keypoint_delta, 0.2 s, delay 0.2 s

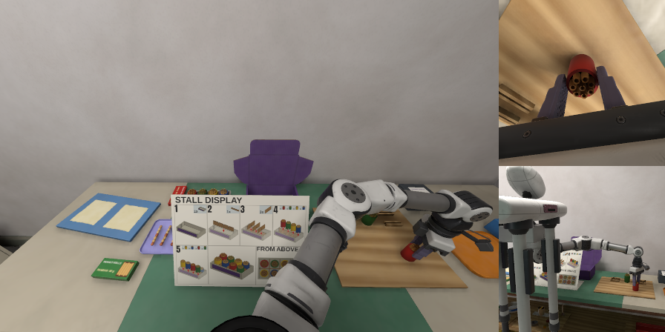R 577 570 297, 0 100 0, -51 0 -86, 39. Base. Camera 1481, 0 58 81, 100 0 0

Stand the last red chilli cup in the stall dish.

R500473500498501496502501504 B500500500
